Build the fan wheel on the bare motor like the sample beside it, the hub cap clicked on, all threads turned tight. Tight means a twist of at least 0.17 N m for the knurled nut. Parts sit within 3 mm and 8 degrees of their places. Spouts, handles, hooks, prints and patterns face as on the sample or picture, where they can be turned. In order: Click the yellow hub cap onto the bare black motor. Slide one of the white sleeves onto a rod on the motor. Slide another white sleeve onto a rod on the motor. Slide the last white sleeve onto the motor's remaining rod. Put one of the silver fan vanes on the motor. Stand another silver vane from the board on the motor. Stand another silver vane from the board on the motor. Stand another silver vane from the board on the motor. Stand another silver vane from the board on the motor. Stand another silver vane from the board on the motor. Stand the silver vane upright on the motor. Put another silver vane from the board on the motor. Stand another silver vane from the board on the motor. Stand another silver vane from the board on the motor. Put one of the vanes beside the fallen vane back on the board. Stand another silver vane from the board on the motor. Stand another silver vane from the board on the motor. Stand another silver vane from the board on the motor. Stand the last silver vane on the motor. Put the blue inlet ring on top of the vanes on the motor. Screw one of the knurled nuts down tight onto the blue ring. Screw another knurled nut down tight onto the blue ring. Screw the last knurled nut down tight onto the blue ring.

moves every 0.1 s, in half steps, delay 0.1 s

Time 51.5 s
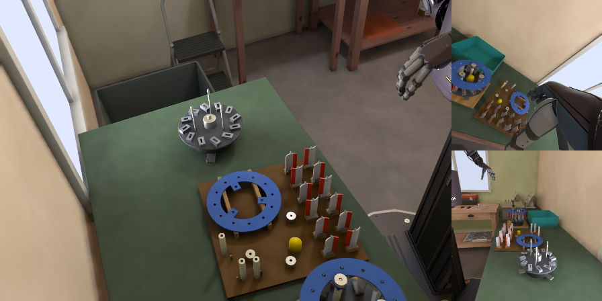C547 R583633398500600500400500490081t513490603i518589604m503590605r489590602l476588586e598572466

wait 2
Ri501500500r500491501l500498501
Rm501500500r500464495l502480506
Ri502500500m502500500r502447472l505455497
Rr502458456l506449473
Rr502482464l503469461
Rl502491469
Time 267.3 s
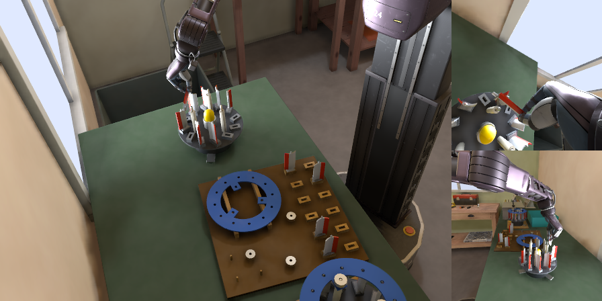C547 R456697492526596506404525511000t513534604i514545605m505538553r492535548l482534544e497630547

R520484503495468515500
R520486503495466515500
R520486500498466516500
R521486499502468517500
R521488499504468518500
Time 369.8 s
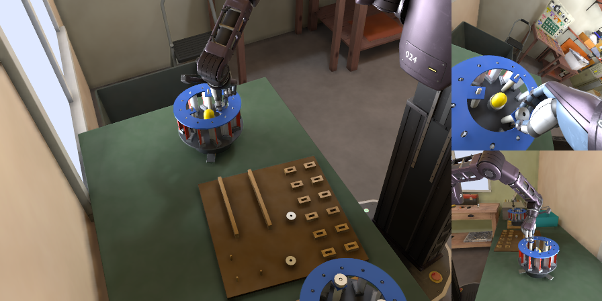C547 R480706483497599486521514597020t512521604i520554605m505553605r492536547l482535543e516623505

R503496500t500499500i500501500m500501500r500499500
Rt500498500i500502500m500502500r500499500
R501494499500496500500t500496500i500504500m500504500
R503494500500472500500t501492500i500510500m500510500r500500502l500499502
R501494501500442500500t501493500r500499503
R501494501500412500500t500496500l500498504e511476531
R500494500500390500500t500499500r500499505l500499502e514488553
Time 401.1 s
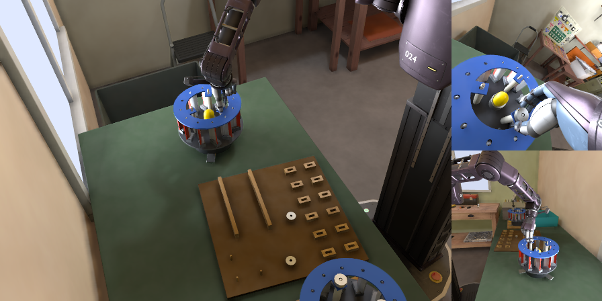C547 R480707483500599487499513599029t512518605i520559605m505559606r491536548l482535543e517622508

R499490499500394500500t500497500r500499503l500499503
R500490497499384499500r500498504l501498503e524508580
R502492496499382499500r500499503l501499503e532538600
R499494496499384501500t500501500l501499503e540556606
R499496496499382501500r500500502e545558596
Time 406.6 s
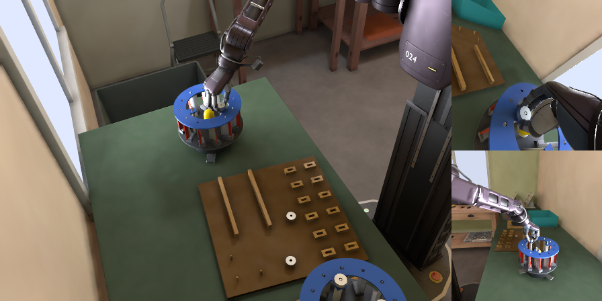C547 R480708483500600500422500437015t508526603i520553605m504553605r492535547l482534543e535638547

hold
hold
R501498499500528500500
R501498499500550500500
R501498499500542500500t511523491i498488495
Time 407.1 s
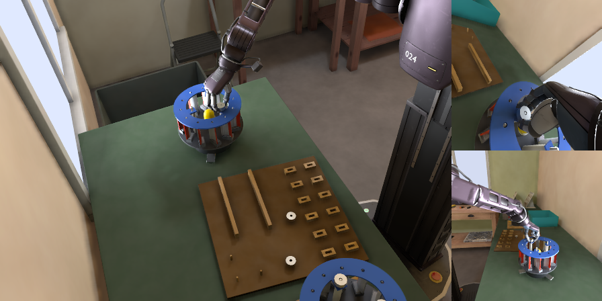C547 R479708483500600500413500451015t509526603i520553605m504553605r491536547l481535543e535639546

hold
hold
hold
Rt513523491i497488496
hold
hold
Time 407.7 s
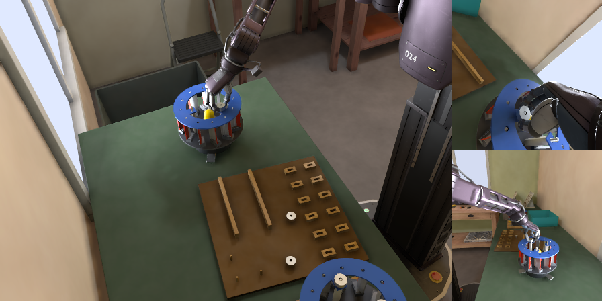C547 R479708483500600500410500457015t509526604i520553605m504552605r491536547l481535543e534639546

R501498499500528500500
R501498499500552500500
R503498497500542503500
hold
R503498497500504500500
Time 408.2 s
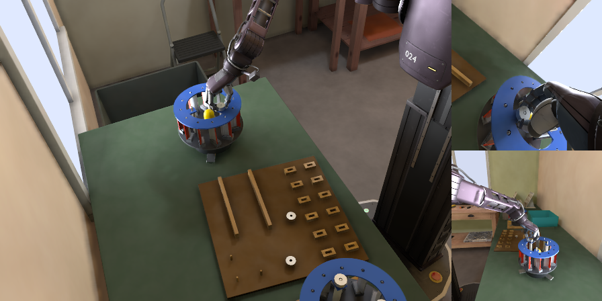C547 R479708483499600500402499480015t510525604i520554605m504552605r491536547l481535543e533640544

Rt514524491
hold
R502498496
Rt514523490i497486495
hold
Rm501491496
R502498496500510500500
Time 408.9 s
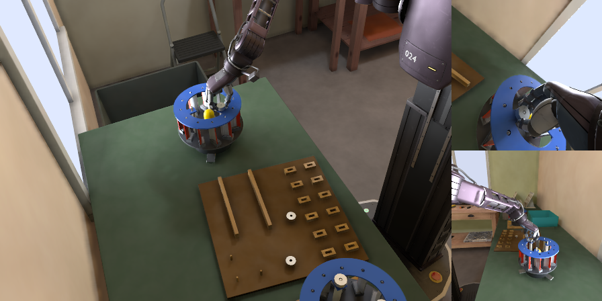C547 R479708483500600500402500481014t511526604i520554605m504550605r491536547l481535543e533640544

R502498496500524500500
R503498494500526500500
R503498494500516500500
hold
hold
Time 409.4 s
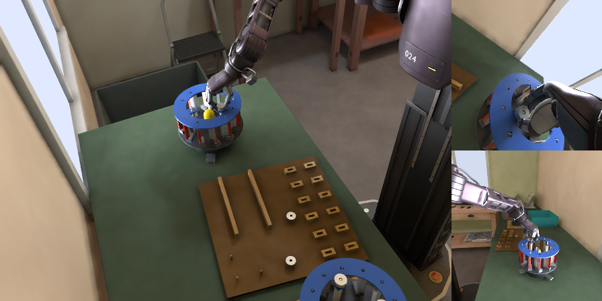C547 R479708483500600500400500494014t511525604i520554605m505550605r491536547l481535543e531641542

hold
hold
Rt508512496i499492497m500496498
R503496497t499500500i500499500m500499500
Rt500498500i500502500m500502500
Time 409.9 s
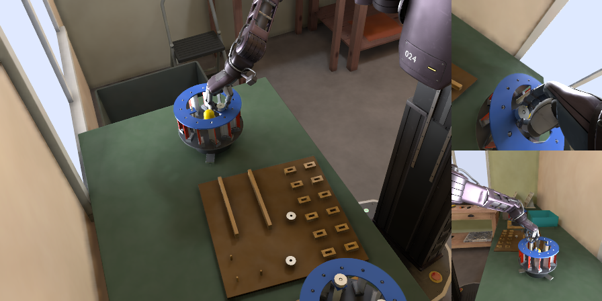C547 R479708483500600500400500495016t510525604i521555605m505551605r491536547l481535543e531641542

R503492497t501496500i499504500m500504500
R503476497t502490500i500510500m500512500r500500501l500500501
R504460493t502485500i500514500m500517499r500498505l501497503
R513462468500496500500t501490500i500508500m500512500r500499504l500499503
R525480440500490500500t501496500m500505500r501498503l501499504
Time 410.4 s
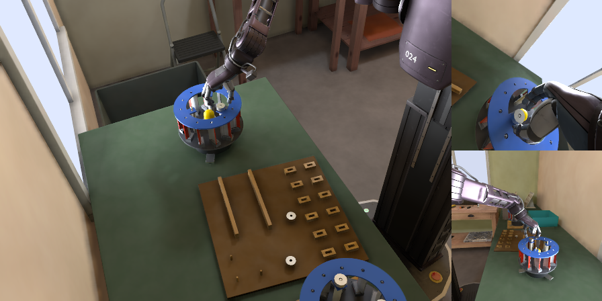C547 R480702480500600500400500494045t512511604i520568605m505568605r491534550l482533545e531639542

R533502413501486501500r500500504l501499503
R536520399503486500500m500499500l501499503e458512435
R539528393501484499500e458518427
R538528395500484500500r500500502l500500501e463520427
R540532398500484500500l500500501e468524420
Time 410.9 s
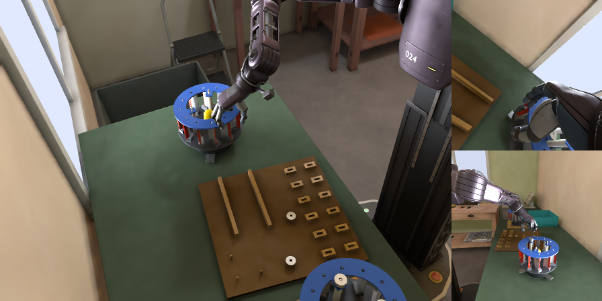C547 R490706456500600501402500481045t512511604i520568605m505568605r491534554l482533549e521643525

R540530398500484500500e472524416
R540530395500484500500e478528413
R540530395497484500500e484528411
R540530395497484500500
R539530396500484500500
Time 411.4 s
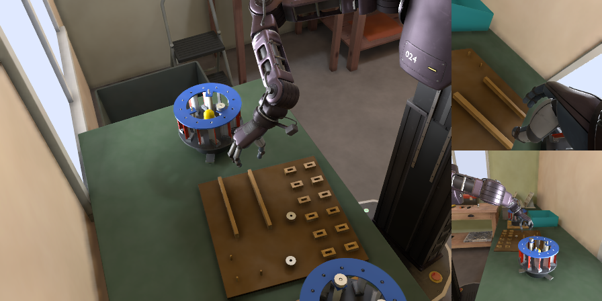C547 R500714429500600500406500467045t512511604i520568605m505568605r492534555l482533550e516650502

R540530395500484500500
R540530395500484500500e509524405
R540530395499484501500e516524407
R540530398499484501500e523526409
R540530398499484501500e530526407
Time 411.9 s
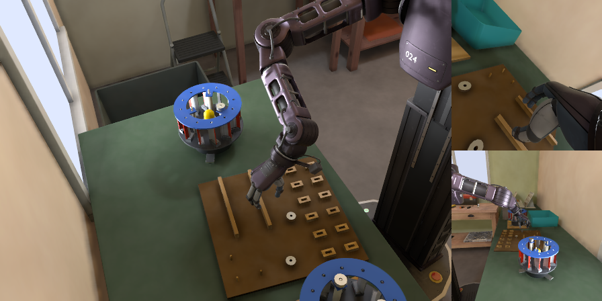C547 R510723402500600500411500454045t512511604i520568605m505568605r492534555l482533550e520657477

R539530396499484501500e537522406
R540536398500484500500e546524409
R537542409500484500500e551528418
R528546434
R515544464499494501500
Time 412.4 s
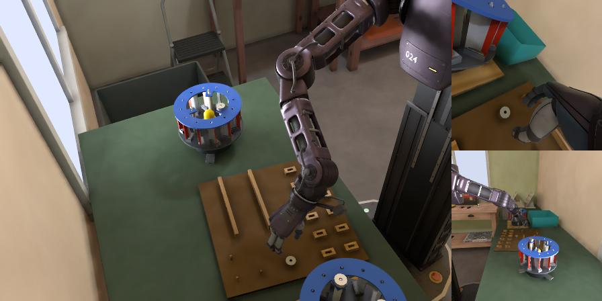C547 R519733378500600501418501443045t512511604i520568605m505568605r492534555l482533550e532664455

R506530489
hold
hold
hold
R501500499
